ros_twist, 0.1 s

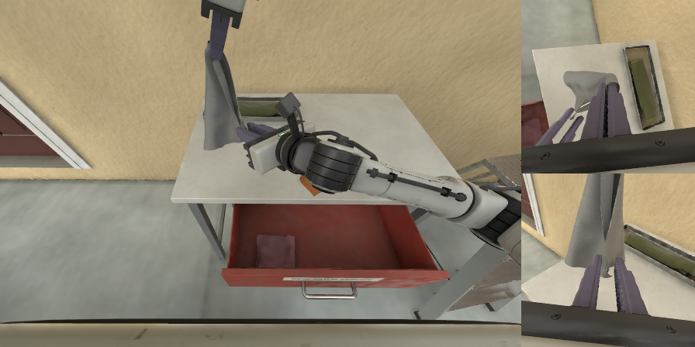R 521 35 1015, 76 52 -39, 56 -83 0, 20. L 553 82 1179, 46 32 -83, 89 -8 45, 2. Base. Head 0 52. Camera 145 0 1328, 62 0 -79, 0 -100 0

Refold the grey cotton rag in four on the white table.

right_twist: {linear: {x: 0.000, y: 0.000, z: 0.000}, angular: {x: 0.00, y: 0.00, z: 0.00}}
right_gripper: {position: 0.012}
left_twist: {linear: {x: 0.000, y: 0.000, z: 0.000}, angular: {x: 0.00, y: 0.00, z: 0.00}}
left_gripper: {position: 0.001}
cmd_vel: {linear: {x: 0.000, y: 0.000}, angular: {z: 0.00}}
head: {pan: 0.00, tilt: 0.00}
